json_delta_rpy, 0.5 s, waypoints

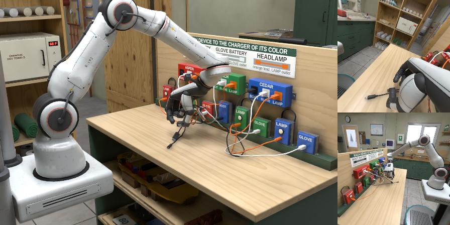R 544 55 65, -26 3 -97, 2 100 3, 10, tips 24 45 154, 25 90 157, 9 61 105, -14 57 94, -31 56 84. Base. Camera -312 -1111 570, 55 78 -30, 81 -58 -2

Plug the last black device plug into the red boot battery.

{"arm": {"position": {"x": -16.1, "y": -17.3, "z": -14.8}, "rotation": {"roll": 0.0, "pitch": 5.1, "yaw": 19.4}, "thumb": {"thumb_x": 0.1, "thumb_y": 0.1, "thumb_z": 0.0}, "index": {"index_x": -0.5, "index_y": -0.4, "index_z": 0.2}, "middle": {"middle_x": -0.1, "middle_y": 0.2, "middle_z": 0.4}, "ring": {"ring_x": -0.1, "ring_y": 0.2, "ring_z": -0.7}, "little": {"little_x": 0.1, "little_y": 0.0, "little_z": -0.3}}, "base": {"forward": 0.0, "left": -0.3, "turn_left": 0.0}}
